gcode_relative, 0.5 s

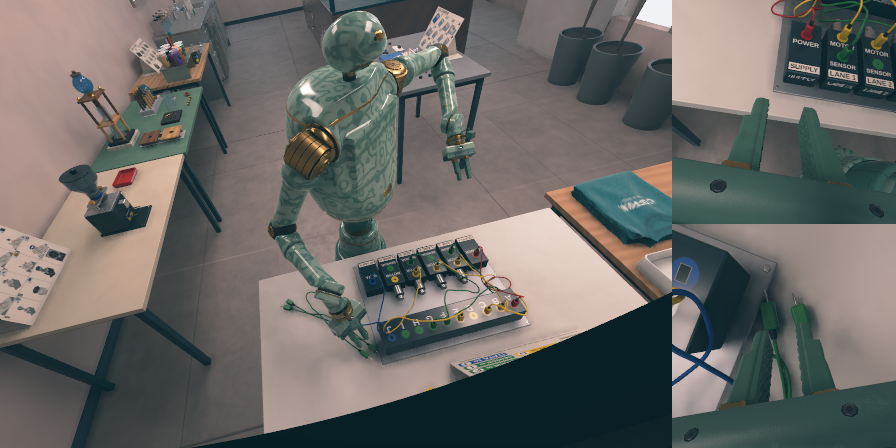R 273 -444 55, 48 -8 -87, -18 -98 -1, 21. L 343 246 209, 51 -57 -64, -74 -67 0, 26. Base. Camera 505 -728 985, -45 52 -73, 83 54 -13

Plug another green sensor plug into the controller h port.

T1 G91 G1 X6.4 Y4.9 Z-7.2
